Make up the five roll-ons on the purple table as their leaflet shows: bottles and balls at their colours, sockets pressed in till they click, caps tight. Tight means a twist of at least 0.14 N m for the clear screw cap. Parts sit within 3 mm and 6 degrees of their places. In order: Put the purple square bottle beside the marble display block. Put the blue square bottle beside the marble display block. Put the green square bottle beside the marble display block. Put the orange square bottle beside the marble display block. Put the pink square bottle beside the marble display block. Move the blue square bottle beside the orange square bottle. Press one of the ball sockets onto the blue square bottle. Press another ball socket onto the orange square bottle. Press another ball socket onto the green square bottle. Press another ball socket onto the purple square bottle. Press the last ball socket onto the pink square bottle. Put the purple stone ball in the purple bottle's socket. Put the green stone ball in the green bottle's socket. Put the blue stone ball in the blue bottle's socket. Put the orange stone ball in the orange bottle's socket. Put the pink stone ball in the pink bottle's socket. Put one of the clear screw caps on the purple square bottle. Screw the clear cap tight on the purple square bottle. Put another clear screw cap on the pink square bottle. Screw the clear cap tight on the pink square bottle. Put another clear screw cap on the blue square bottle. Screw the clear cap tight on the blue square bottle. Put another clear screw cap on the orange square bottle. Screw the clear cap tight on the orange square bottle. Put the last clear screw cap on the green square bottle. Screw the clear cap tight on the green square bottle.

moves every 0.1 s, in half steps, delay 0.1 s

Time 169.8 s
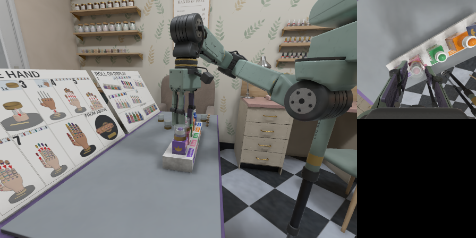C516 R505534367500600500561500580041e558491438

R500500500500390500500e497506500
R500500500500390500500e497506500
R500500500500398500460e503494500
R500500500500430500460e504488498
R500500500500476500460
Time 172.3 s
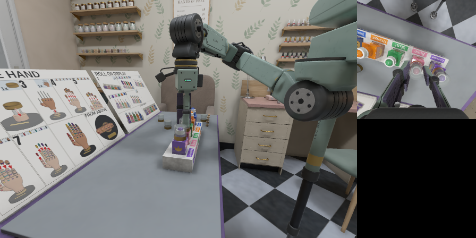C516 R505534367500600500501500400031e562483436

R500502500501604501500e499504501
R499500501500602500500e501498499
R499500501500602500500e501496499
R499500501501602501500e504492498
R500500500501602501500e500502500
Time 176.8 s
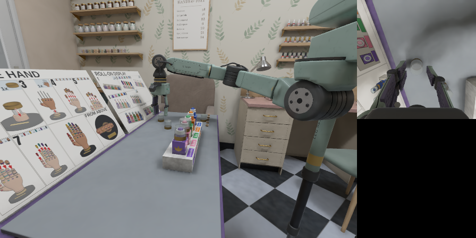C516 R476551454500600500591500457048e565503443

R500520500
R500506500
hold
R500498500500500500460
R500500500500500500460
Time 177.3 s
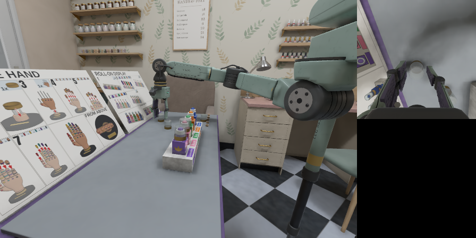C516 R477554454500600500590500457048e566505444

R500500500500498500460
R500500500500500500460
R500500500500500500465
hold
hold
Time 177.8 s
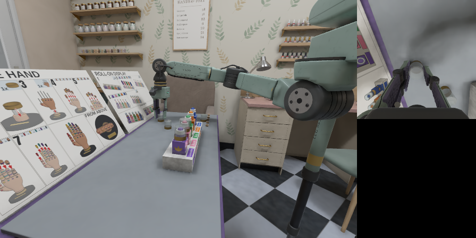C516 R477554454500600500591500458031e566505444

hold
R503478497500496500500
R510456490500486500500
R527440471500456500500
R548434452500426500500e545452504
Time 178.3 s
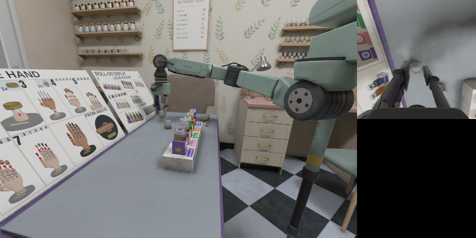C516 R479546451499600500596501473031e568501444

R561434439499410499500e557450504
R566440433499402499500e555460503
R566446433499398499500e557458498
R569448430500396497500e551468499
R569452427500394497500e544482500
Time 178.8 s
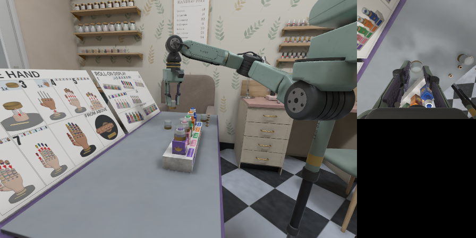C516 R495531435499600501585501552031e582491445

R567458429497394497500e547474494
R570462429497392497500e541486497
R566472433500400497500e528510505
R547496451499426499500e516522507
R523516475497460497500
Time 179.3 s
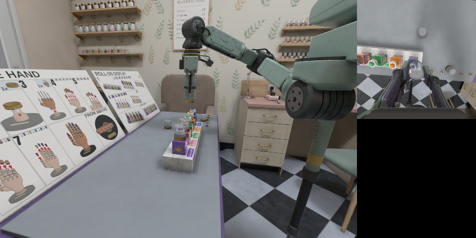C516 R514522415499600501502499600031e595489445

R511516488497482497500
hold
hold
hold
R500514500
R500528500e511498500
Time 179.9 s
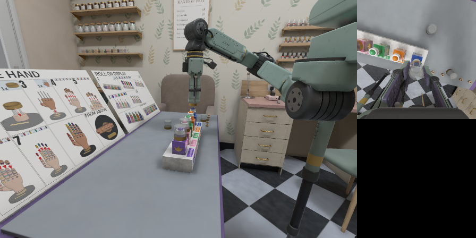C516 R515524414500600500495500600031e595491445

R500532500e514488497
R500526500e514488497
R500524500e510496498
R499520501501506501500e507504501
R501512501500544500500e507488496
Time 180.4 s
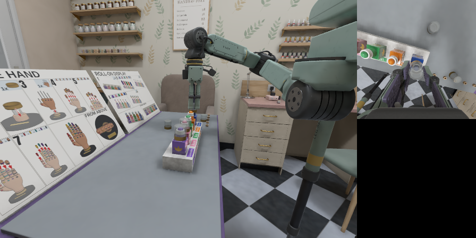C516 R515531414500600500495500600031e597490445

R500504500500584500500
R500502500500604500500e510472490
R500502500500608500500
R500502500500606500500
R500502500500604500500e504490496
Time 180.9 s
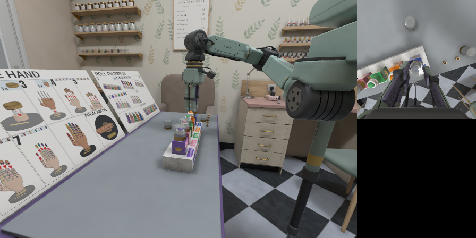C516 R515533414500600500563500577031e600484443

R500502500500604500500e500506503
R500502500500606500500e499504501
R500502500500604500500e501496499
R500502500500606500500e500506503
R500502500500606500500e499504501
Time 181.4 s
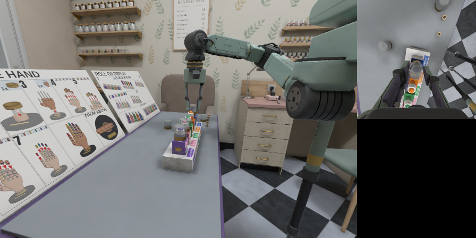C516 R515533414500600500599500488031e600482442

R500502500500604500500e499504501
R500502500500604500500e501496499
R500502500500606500500e501498499
R500502500500604500500e499506501
R500502500500606500500e497502500
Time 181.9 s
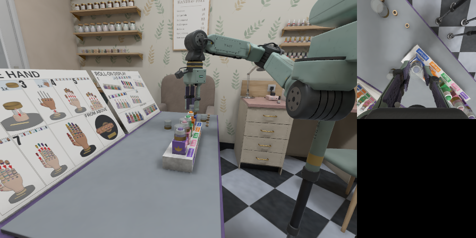C516 R515533414500600500544500410031e600482442

R500502500500606500500e497506503
R500502500500606500500e501496499
R499502501500604500500e499498499
R499502501500606500500e499500499
R499502501500604500500e499504501
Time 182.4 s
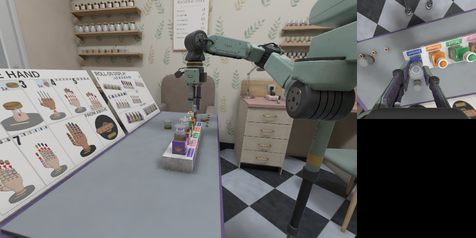C516 R515533414500600500438500421031e600482442

R500502500500604500500e501496499
R500502500500606500500e501496499
R500502500500608500500e499504501
R499502501500606500500e500500500
R499502501500604500500e499498499
